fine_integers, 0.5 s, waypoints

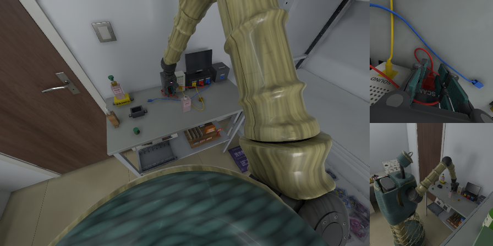R 834 -171 50, 18 1 -98, -5 100 0, 28. Base. Head -20 52. Camera 121 -26 614, 58 -21 -79, -34 -94 0
83411,-17134,5022,-786,29571,63,2787,0,0,0,-3475,9079

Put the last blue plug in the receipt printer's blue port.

79989,-14353,9540,-4807,27842,-794,4075,10,0,5,-3467,9065
